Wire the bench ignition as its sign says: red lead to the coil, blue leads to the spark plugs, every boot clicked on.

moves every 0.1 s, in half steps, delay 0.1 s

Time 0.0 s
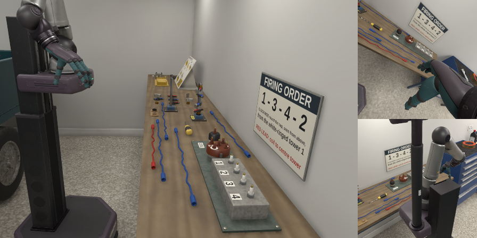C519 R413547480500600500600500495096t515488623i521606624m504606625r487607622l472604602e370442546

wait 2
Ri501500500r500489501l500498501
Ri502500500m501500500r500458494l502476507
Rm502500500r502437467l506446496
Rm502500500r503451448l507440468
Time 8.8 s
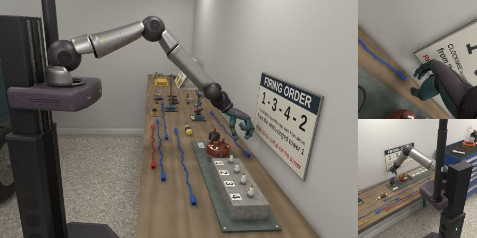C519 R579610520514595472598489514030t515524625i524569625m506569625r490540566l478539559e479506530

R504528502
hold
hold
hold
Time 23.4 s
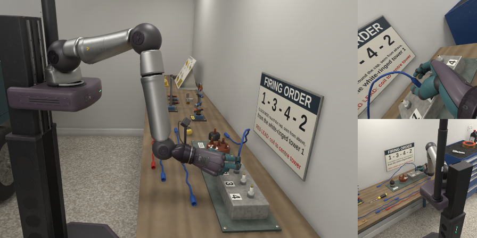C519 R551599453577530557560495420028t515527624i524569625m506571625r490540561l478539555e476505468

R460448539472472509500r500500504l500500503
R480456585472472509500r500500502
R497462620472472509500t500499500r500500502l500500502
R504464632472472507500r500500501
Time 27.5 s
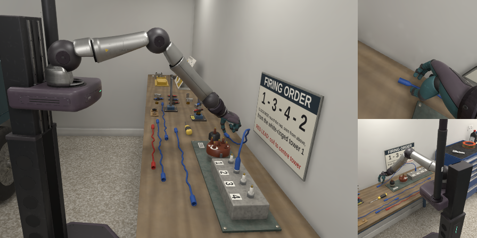C519 R572619566506594534597486521030t515524625i524569625m506569625r490541566l479539559e483514522

R501544527509496495500t500506500i500495500m500496500
R497530521
R498516510t500505500i500494500m500495500
Rt500505500i500494500m500495500
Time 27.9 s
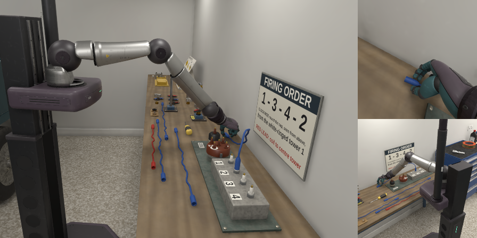C519 R573626570507592538596484522018t516530625i524563626m506564625r490541566l479539559e484521522

Ri500494500m500495500
Rt499505500i500494500m500495500
Rt499500500i500499500m500495500
Rt500506498i499496499m500498499
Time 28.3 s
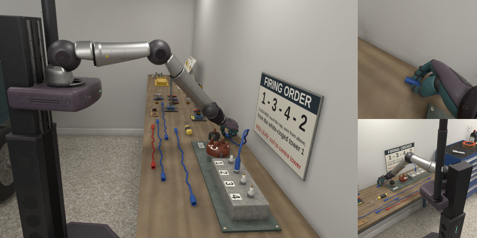C519 R573626570507592538596484522013t516531625i524559626m506560626r490541566l479539559e484522522

Rt501518494i498491497m500494497r500500498l500500498
Rt502529488i497486494m499489494r500500497
Rt503531486i497484493m499487493r500500497l501500497
Ri497484493m499487493r500500497
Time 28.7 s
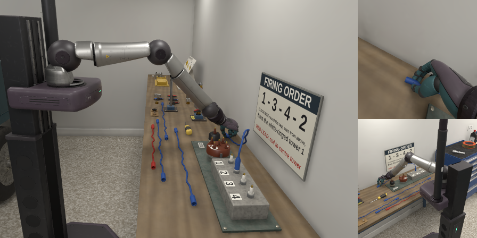C519 R573626570507592538596484522009t516534624i524558625m506559624r490540563l479539557e484522522

Rr500500497l501501498
Rr500500497l500500498
Rr500500497l500500498
R496502498e506508483
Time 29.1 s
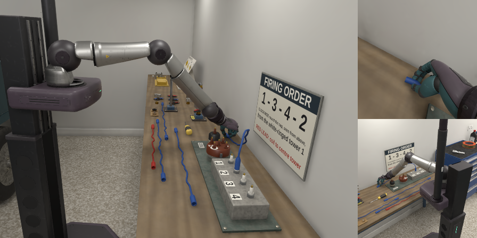C519 R573626570507592538596484522009t516534624i524558625m506559624r490540560l479540554e484522522

Rr500501497l500501498e509510462
Re513516444
Re511518439
Rr499501499l500501499e511522443
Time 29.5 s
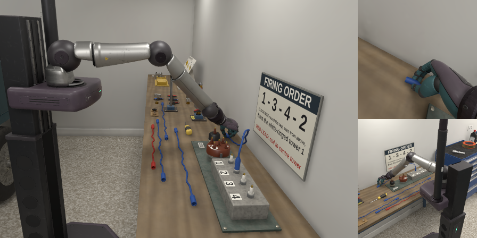C519 R573626570507592538596484522009t516534624i524558625m506559624r490541557l479540552e485523514

Re508520451
Re504522460
Rm500487494r500501499l500501499e502516472
Re501512483
